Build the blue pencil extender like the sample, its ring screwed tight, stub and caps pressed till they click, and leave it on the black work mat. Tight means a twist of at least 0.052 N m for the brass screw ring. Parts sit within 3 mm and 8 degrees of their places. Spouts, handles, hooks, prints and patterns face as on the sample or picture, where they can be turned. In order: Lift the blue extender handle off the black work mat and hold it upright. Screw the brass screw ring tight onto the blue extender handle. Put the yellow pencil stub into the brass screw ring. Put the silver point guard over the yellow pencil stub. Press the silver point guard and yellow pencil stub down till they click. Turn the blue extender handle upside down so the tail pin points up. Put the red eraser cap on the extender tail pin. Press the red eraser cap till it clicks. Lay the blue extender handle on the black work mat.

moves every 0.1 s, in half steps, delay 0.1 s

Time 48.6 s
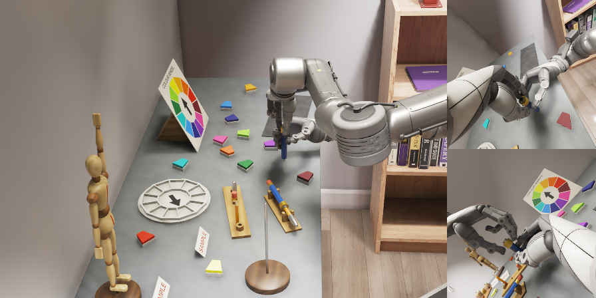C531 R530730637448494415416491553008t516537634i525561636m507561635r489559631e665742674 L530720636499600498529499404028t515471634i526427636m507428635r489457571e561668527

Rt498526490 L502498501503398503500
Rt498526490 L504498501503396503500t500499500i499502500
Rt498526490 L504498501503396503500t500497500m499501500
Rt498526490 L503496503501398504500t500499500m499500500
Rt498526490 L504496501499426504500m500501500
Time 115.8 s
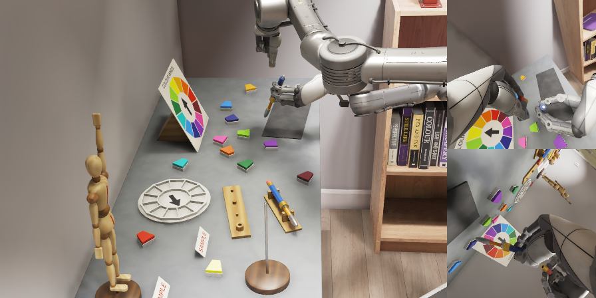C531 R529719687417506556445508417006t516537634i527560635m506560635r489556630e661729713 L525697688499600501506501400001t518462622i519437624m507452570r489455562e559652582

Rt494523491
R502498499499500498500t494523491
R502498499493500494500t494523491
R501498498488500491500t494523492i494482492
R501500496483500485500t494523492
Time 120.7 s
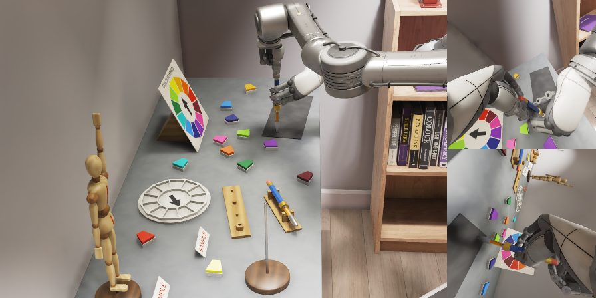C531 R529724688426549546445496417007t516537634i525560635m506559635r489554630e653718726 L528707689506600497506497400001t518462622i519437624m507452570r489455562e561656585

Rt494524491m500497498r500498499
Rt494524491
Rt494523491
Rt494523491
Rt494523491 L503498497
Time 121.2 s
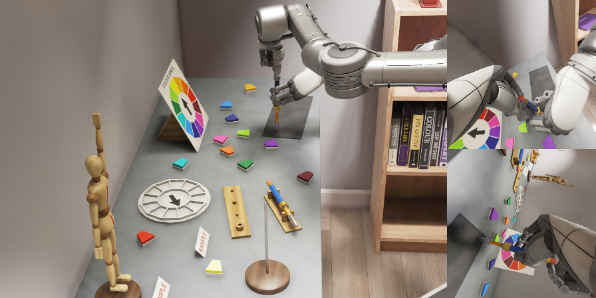C531 R529724688426549546445496416007t516537634i525560635m506559635r489555630e653718726 L528708689505600497506497400001t518462622i519437624m507452570r489455562e561656584

Rt494523491
R503498497t494523491 L503500497
R503500497t495516495i498487495m500498499r500498499 L503502497
R501500498t498505499i499496499m500499500r500499500
Rt500499500i500501500m500501500r500501500
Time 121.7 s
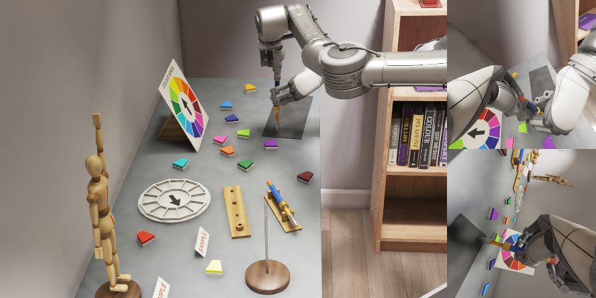C531 R529725688426549546445496416007t516537634i526561636m506560635r489555630e653718725 L529708689505600497506497400001t518462622i519437624m507452570r489455562e561656584

hold
Ri500501500m500501500r500501500
Rt500500499m500501500r500501500
Rt500497500i499503500m500504500r500504500
Rt499493500i500509499m500509500r500510500
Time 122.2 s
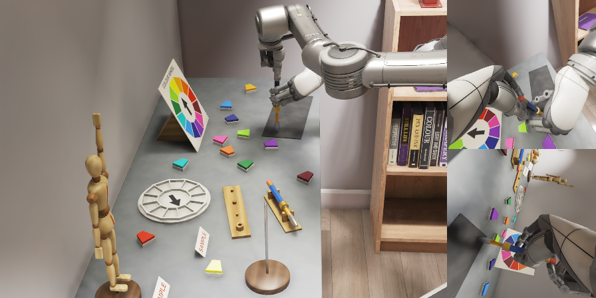C531 R529725688426549546445496416011t516535634i525563636m506561635r489557630e653718725 L529708689505600497507497400001t518462622i519437624m507452570r489455562e561656584

Rt499492500i500510499m500510500r500514501
Rt499496500i500507500r500511501
Rt500500501i500502500r500506501
Rt500501500r500503501 Lt502495499r500499499
R503498497501498502500t500501500
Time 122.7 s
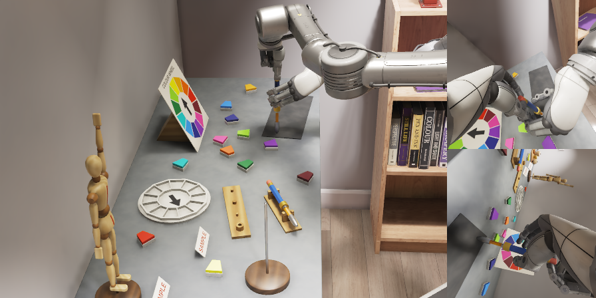C531 R529725688426549546445496416028t515528634i525573635m506572635r489572631e653718725 L529708689505600497507497400001t518462622i519437624m507452570r489455562e561656584

R503500497508494510500 L501500496
R504502499515490521500
R506504500522486527500
R507504498523486529500
R505506497525484532500
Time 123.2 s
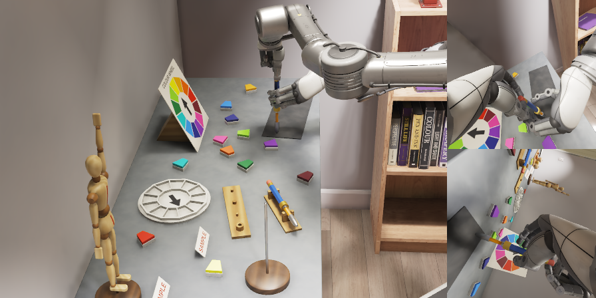C531 R529725688416531544453498412027t515529634i525572635m506572635r489573632e660723723 L528708689505600497506497400001t518462622i519437624m507452570r489454561e561656584

R504506499523484531500
R504506499520488524500
R504504499514492516500t500502500i500499500m500498500r500497500
R502500499508496510500i499500500m500499500
Rt501508498i499497499m500498499
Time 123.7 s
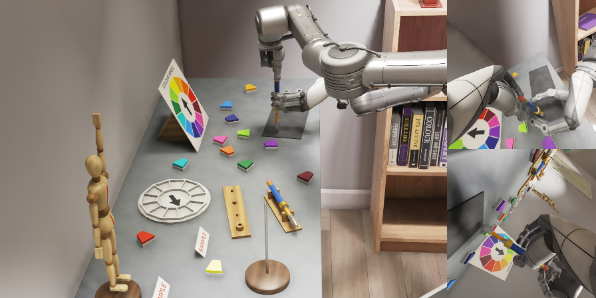C531 R529725688408506538463504407026t515530634i525572635m506571635r489571632e667729716 L528708689505600497507497400001t518462622i519437624m507452570r489454561e561656584

R501498498t500501500i500499500m500499500
Rt500502499
Rt500508498i500496499m500498499
Rt500499500i500500501m500500501
Rt499500500i500500501m500499500
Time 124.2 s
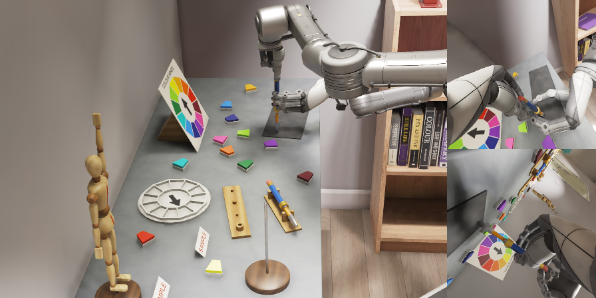C531 R529725688407504538463504407016t516536633i525568635m506569635r489570632e667729715 L528708689505600497507497400001t518462622i519437624m507452570r489454561e561656584

Rt500505499i500498500m500498500r500496500
Rt499497501i500499500m500501500r500501500
Ri500501500m500501500r500501500
Ri500499500m500499500r500497500
Ri500495500m500495500r500494500
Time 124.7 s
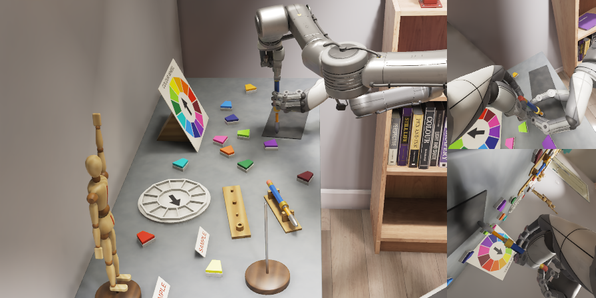C531 R529725688407504538463504407021t516532634i525569635m506569635r489569632e667729715 L528708689505600497507497400001t518462622i519437624m507452570r489454561e561656584

Ri500495500r500494500
Ri500495500m500496500r500494500
Ri500495500m500495500r500494500
Ri500497500r500494499
Ri500501500m500495500r500499499
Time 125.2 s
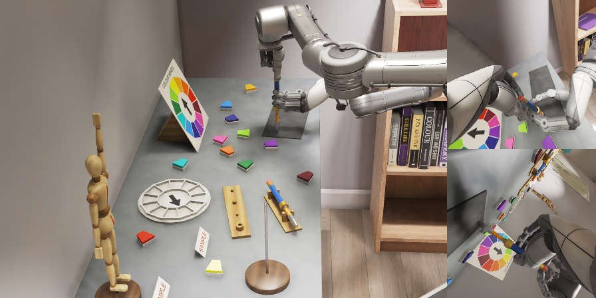C531 R529725687407504538463504407014t515532634i525562636m506562635r489560632e667729715 L528708689505600497506497400001t518462622i519437624m507452570r489454561e561656584

Rm500495500
Rt500504499i500496499m500499499r500499499
Rt501512497i499491498m500498498
Rt502520494i498487496m500495497r500498499
Rt502522492i497486494m499493496r500497499
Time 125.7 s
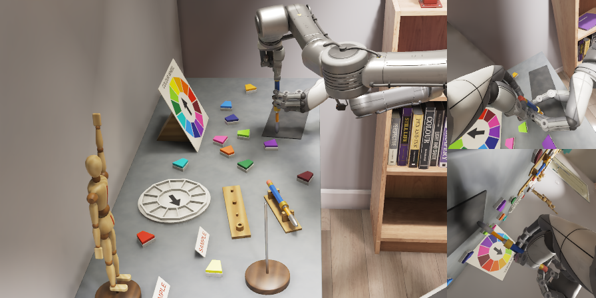C531 R529725687407504538463504407009t516535633i525561636m507560635r489560631e667729715 L528708689505600497506497400001t518462622i519437624m507452570r489454561e561656584

Rt502521493m499493497
Rt502521493i498485494m499492497
Rt502521493r500497499 Lt502495499
Rt501521493m500493497 Lt502495499
Rt501521492 Lt502495499
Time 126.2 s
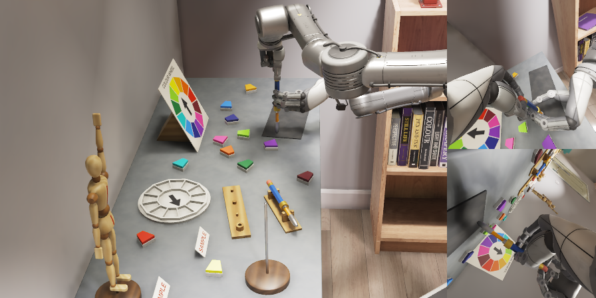C531 R529725687407504538463504407008t516536633i525560636m506560635r489559631e667729715 L528708689505600497506497400001t518462622i519437624m507452570r489454561e561656584

Rt501521492 Lt502495499
Rt501521492r500496499 Lt502495499
Rt501521492 Lt501497499i500504498
Rt501521492 Lt500499500i500501500
Rt501521492r500496498 Lt500501500i501500500
Rt501521492 Li500499500
Rt501521492 Lt500501500
